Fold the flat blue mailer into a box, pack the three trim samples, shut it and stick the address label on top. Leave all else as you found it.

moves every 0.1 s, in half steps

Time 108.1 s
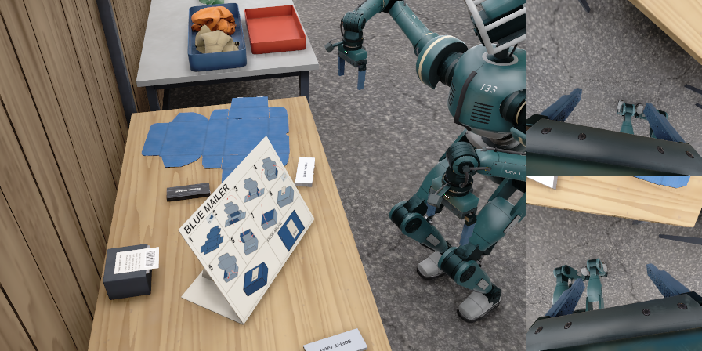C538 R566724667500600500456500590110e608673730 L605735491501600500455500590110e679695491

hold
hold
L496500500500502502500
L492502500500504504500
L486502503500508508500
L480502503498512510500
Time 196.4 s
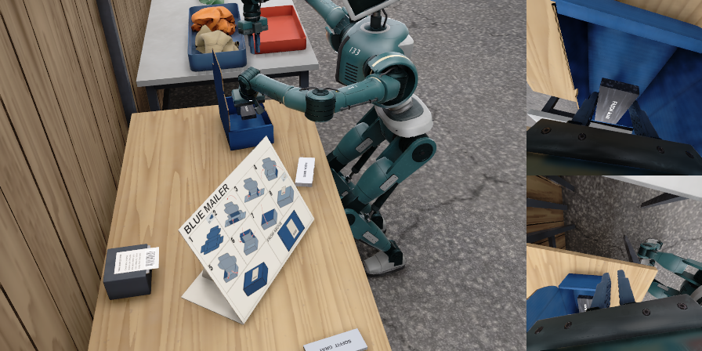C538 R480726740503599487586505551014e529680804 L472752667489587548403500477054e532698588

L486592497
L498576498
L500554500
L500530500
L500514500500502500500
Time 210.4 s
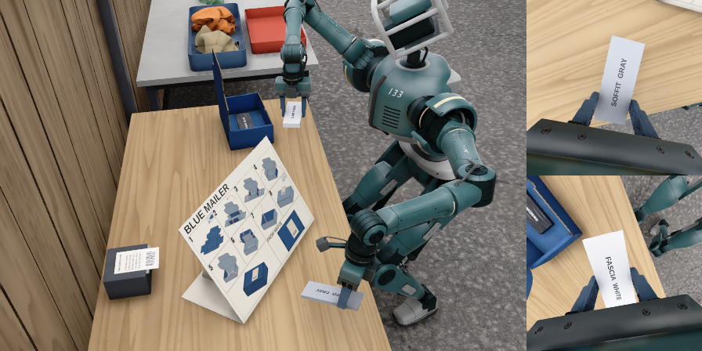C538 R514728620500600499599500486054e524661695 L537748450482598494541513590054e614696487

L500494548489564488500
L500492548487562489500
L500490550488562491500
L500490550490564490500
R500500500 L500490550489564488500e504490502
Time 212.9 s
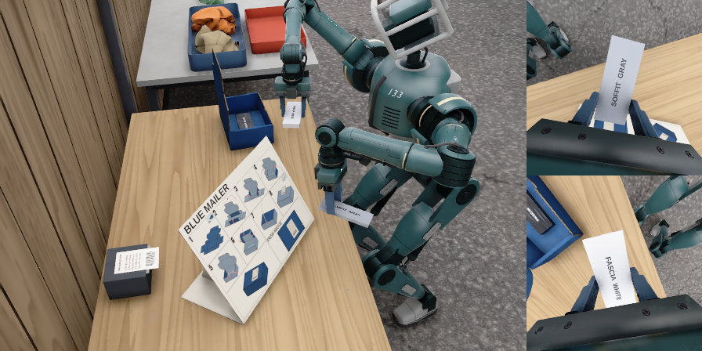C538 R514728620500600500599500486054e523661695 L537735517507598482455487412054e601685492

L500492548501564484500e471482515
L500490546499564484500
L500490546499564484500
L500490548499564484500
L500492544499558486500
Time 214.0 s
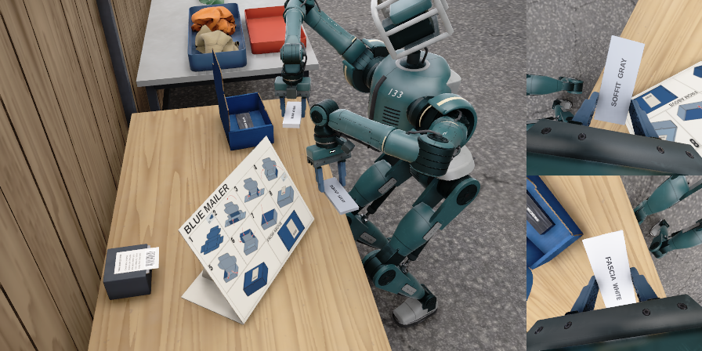C538 R514728620500600500599500486054e523661695 L537732532510597476407500464054e590681497

B500495499
B499491498
B498487497
B498483496
B498479495
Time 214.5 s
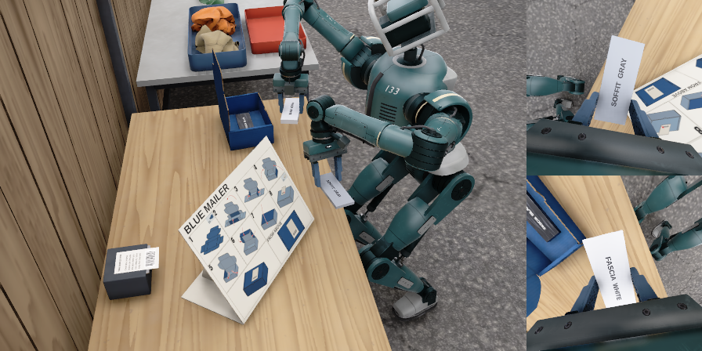C538 R512728628500600500599500485054e523661701 L535732539509597476407500464054e588681503

B498476494
B497474493
B497471493
B497469493
B496467492
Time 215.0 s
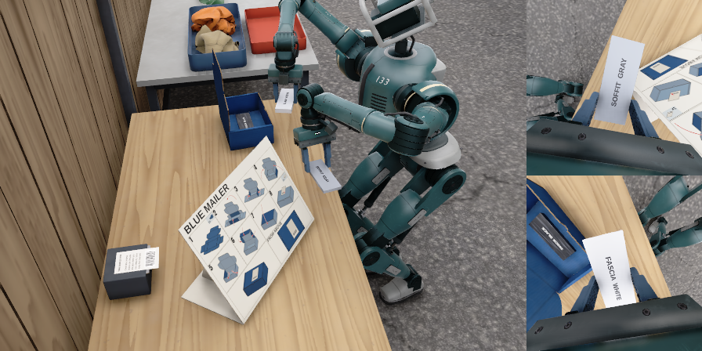C538 R509728644500600500599500483054e521661718 L529732554509597476406500467054e581681518

B496465491
B496463491
B496462491
B496462491
B496462491
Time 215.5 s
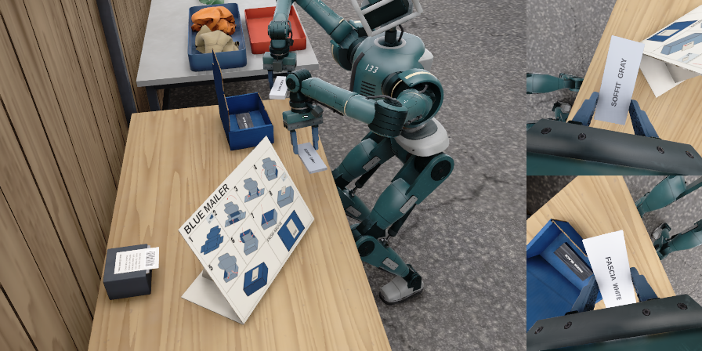C538 R504728669500600500598500479054e519661741 L521732579508597475405500470054e572681539

B496462491
B496463491
B496464491
B496465491
B496466492
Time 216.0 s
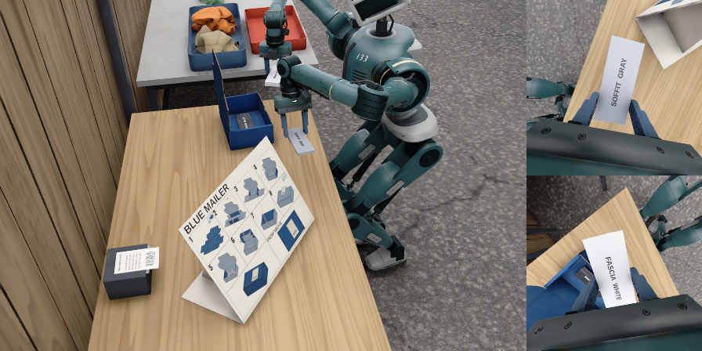C538 R501728692500600500597500476054e518661764 L515732602507597475404500474054e564681560

B497469492
B497472493
B497474494
B497477495
B498480495
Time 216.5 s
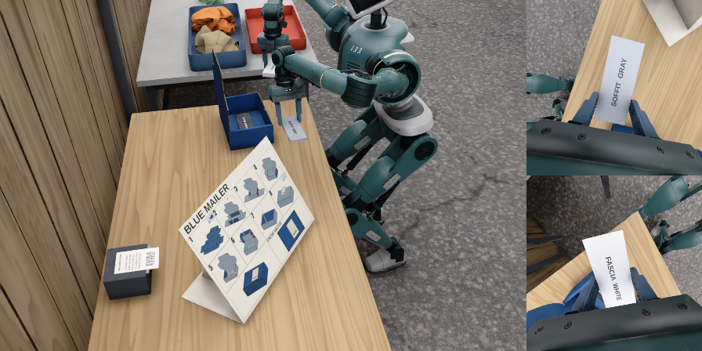C538 R499728709500600500596500473054e518661781 L511732619507596475403500476054e559681576

B499484496
B499487497
B499491498
B499495498
hold
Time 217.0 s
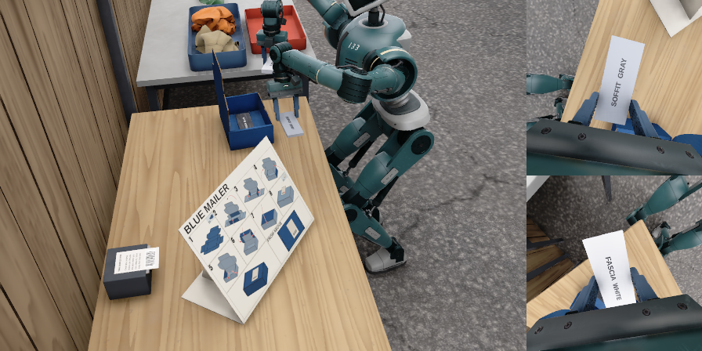C538 R498728715500600500596500472054e518661788 L509732625506597475403500477054e557681583

hold
R481498529496476500500 L502464534e493460524
R461496558492452500500 L501434568e483426553
R453496572490444500500 L482442593e465428574
R453494568490444500500 L461474598e444458583
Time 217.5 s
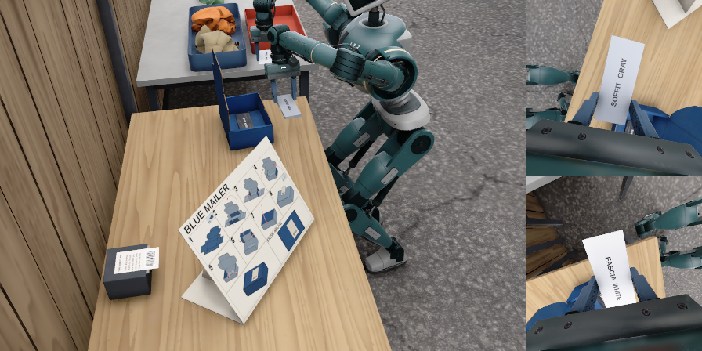C538 R490727727501600494600499506054e520669798 L507722640506596474403500477054e552670593

R453494566492444502500 L444504595e432486585
R453494568490444504500 L434524591e432504585
R455494568490442504500 L430540585502502502500
R457496564492446504500 L428548580
R472498539494468502500 L428552576
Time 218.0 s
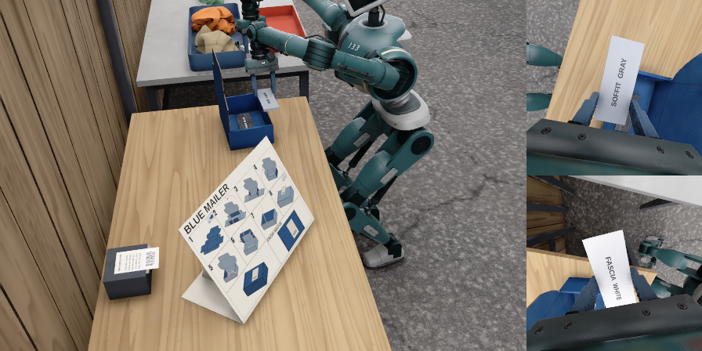C538 R478726745503599486585504553054e524680810 L489730663506597475403501477054e534671617

R491498512498488502500 L427554574
L427554574
L431550569
L458532542
L485512513
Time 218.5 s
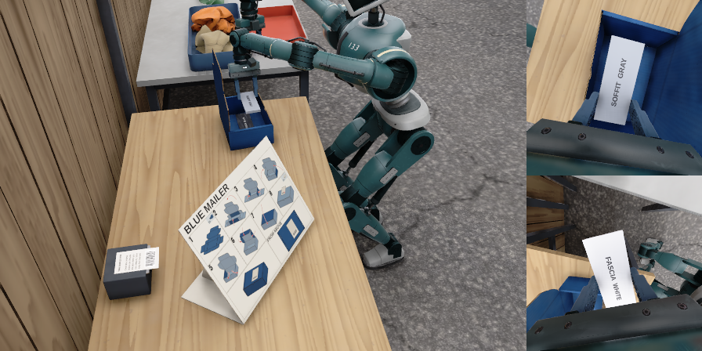C538 R478726746503599486584505555054e524681811 L474742680506597475403500478054e524683640

hold
hold
L500500498
hold
R500500502
hold
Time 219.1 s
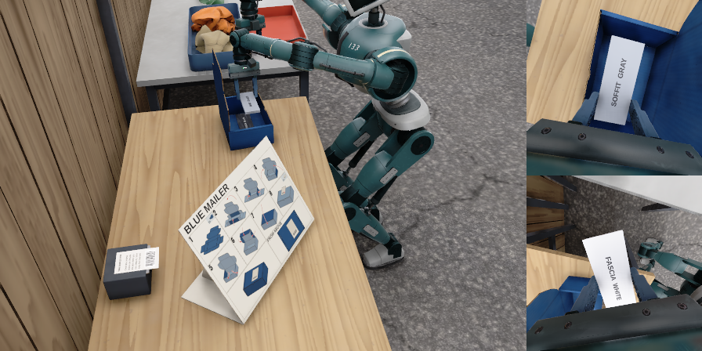C538 R478726746503599486584505555054e524681811 L473742679505597475403500478054e523683640

hold
hold
L484532497
L470566493
L476582495
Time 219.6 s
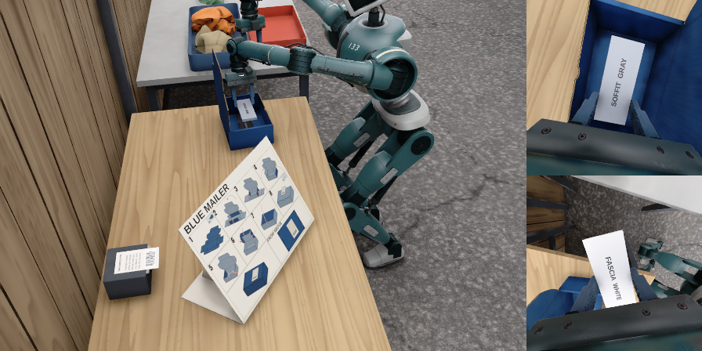C538 R478726746503599486584505555054e524681811 L469751678506597475403500477054e522688642

L488576499
L496560500
L500544500
L500526500
L500514500
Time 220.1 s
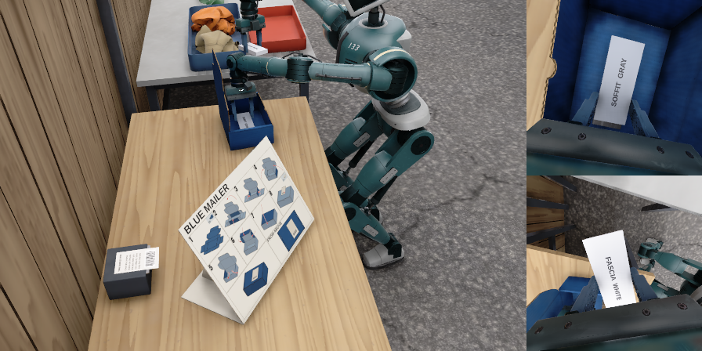C538 R478726746503599486584505555054e524681811 L469764678506597475403500478054e520696642

hold
L500504502500500500520
hold
hold
hold
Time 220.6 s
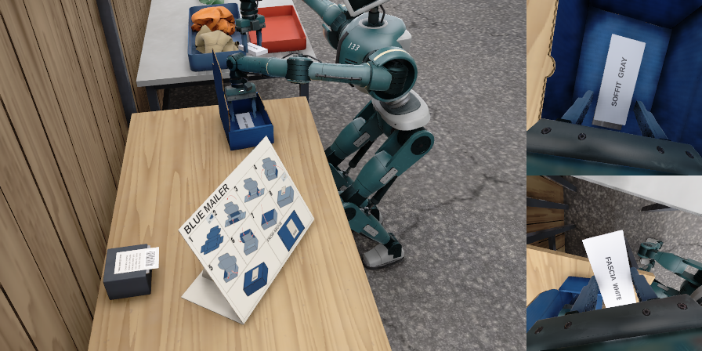C538 R478726746503599486584505555054e524681811 L469764678506597475403500478074e520696643

hold
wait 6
L500500502
hold
hold
hold
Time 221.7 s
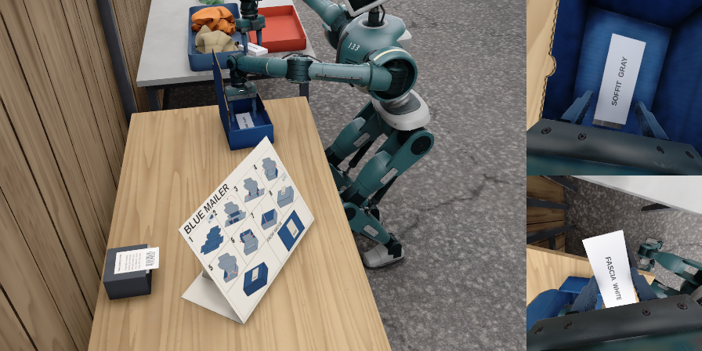C538 R478726746503599486584505555054e524681811 L469764679506597475403500478074e520696643

L506456500
L514412499
L520396491502502500500e517432475
R502498492500502500500 L527410475504504500500
R512490451504510500500 L537434444510508500500
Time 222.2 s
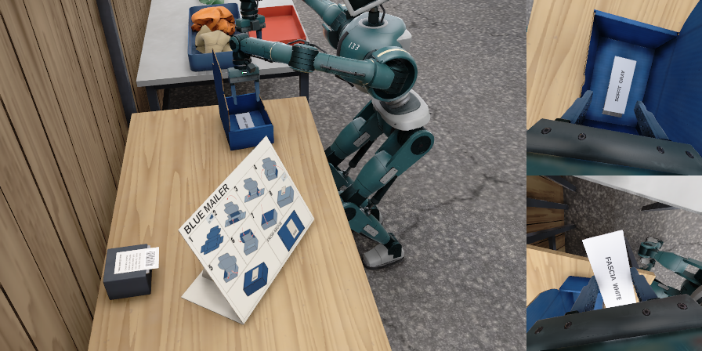C538 R478725744503599486585505553054e524681811 L474743675505597477402500480074e523684637

R523480405508518500500e467448440 L550460416516512501500
R524480381510522500500e460436414 L555472401518514501500
R518488379510524500500e459442402 L555476399516514499500
R510502381510524500500e459454392 L555476401514512499500
R502514380508524500500e461466386 L555476399514512501500
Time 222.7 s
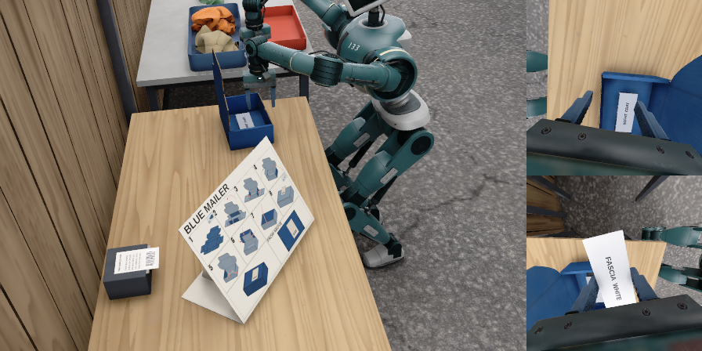C538 R483723712501600496594500535054e514667788 L489735649501600491400500492074e538678603

R496526380506518502500e462482384 L555476399516514501500
R488536384504512502500e466498385 L555476399516516501500
R479548389502508502500e469514387 L555476399516516503500
R471556393500506502500e471528387 L555476401518516503500
R465564398500506502500e477540389 L553476401516514503500
